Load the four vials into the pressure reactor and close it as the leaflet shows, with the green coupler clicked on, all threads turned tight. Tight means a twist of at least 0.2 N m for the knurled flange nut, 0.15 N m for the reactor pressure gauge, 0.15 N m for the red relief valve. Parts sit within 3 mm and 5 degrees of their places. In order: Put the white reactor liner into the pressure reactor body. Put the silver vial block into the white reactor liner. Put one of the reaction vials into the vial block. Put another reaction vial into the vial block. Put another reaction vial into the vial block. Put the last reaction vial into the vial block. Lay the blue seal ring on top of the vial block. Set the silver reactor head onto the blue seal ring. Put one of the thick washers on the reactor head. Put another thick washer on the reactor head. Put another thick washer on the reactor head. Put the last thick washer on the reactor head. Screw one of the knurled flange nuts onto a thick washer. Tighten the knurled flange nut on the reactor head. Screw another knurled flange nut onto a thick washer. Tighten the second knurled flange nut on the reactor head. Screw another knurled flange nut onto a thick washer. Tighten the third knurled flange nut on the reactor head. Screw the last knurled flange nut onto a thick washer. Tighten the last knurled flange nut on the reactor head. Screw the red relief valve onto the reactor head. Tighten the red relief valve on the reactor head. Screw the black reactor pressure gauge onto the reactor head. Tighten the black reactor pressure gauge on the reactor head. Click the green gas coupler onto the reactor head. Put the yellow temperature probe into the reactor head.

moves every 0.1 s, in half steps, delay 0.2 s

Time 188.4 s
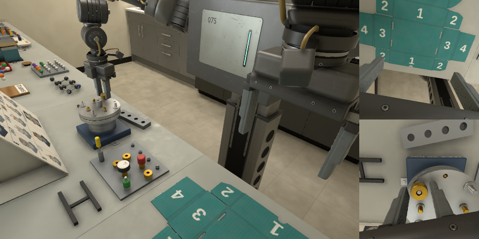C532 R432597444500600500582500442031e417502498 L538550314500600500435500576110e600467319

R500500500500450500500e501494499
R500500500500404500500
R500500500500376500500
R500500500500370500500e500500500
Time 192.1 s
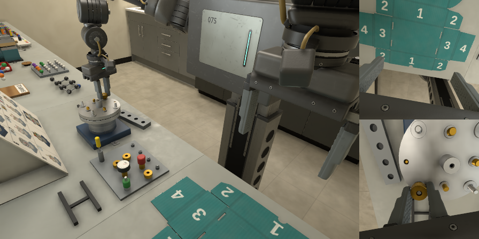C532 R432597444500600500434500425025e417501497 L538550314500600500435500576110e600467319

R501500501499632499500
R501500501499630499500e502498504
R501500501500628500500
R501500501501628499500
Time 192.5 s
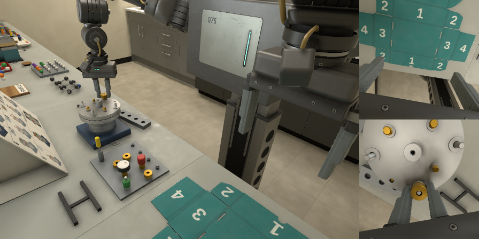C532 R432597444500600500401500516025e417501498 L538550314500600500435500576110e600467319

R500500500501630499500e499502501
R500500500501630499500
R500500500500630500500e500498500
R501500501500630500500
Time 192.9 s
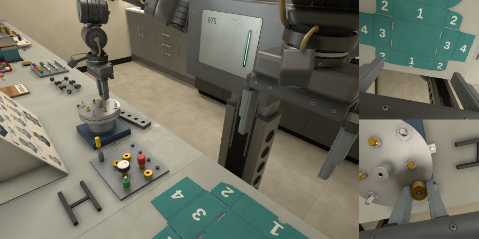C532 R432597444500600500450500587025e417502497 L538551314500600500435500576110e600467319

R501500501500628500500
R501500501500630500500e499500504
R500500500500630500500
R500500500500630500500
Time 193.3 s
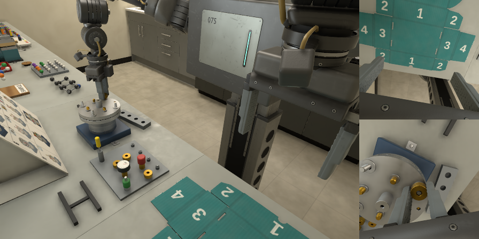C532 R432597444500600500526500597024e417502498 L538551314500600500435500576110e600467319

R500500500500632500500e500500500
R500500500500634500500
R500500500500628500500
R500500500500612500500e499502501
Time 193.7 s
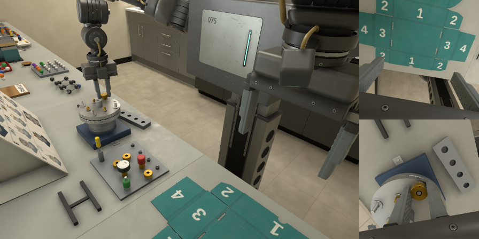C532 R432597444500600500595500531024e417502498 L538551314500600500435500576110e600467319

R500500500499586499500
R500500500500558500500
R500500500500536500500
R500500500500518500500
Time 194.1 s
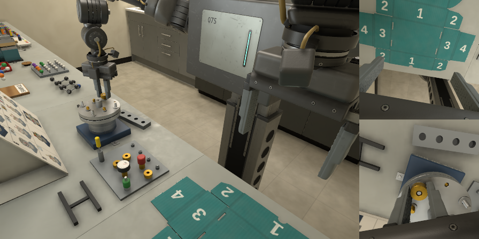C532 R432597444500600500593500463025e417503498 L538550314500600500435500576110e600467319

hold
hold
R501500501500512500500
R501500501500520500500e501494499
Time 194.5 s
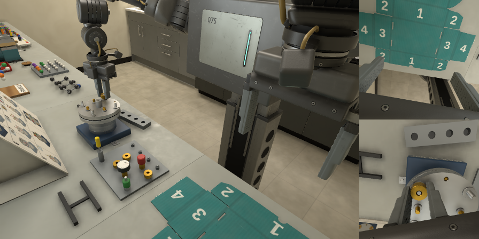C532 R432597444500600500588500453024e417503498 L538551314500600500435500576110e600467319

R500500500500518500500
hold
hold
hold
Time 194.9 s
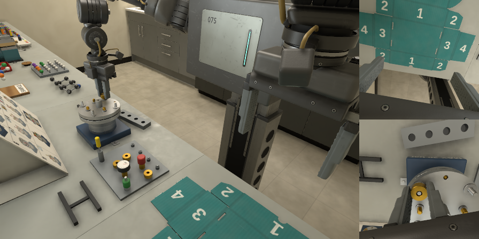C532 R432597445500600500584500446024e417502498 L538550314500600500435500576110e600467319

R500500500500502500510
R500500500500502500507
hold
hold
hold
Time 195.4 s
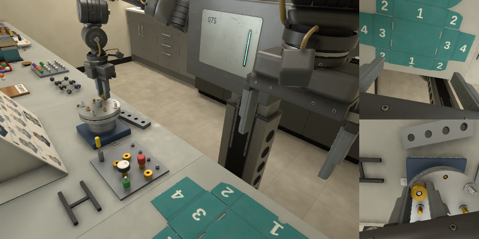C532 R432597444500600500583500445034e417502498 L538550314500600500435500576110e600467319

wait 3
R500484500
R501466499500496500500
R507440490500484500500
R513426477500468500504
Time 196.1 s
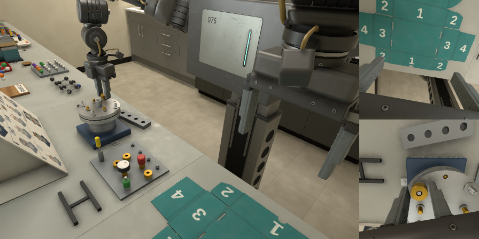C532 R432595444500600500583500444031e418500499 L538551314500600500435500576110e600467319

R524436457500442500500e517448464
R532464442500418500500e513460439
R537498431500404500500e506480418
R538524426500398500500e501502405
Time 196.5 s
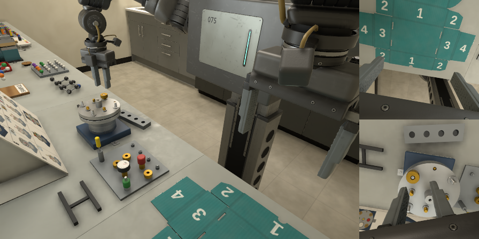C532 R434584440500600500593500463035e420493496 L538550315500600500435500576110e600467319

R538542426500396500500e499516401
R539550429500396500500e502524401
R540554428500396500500e505526401
R540556428500396500500e509534399
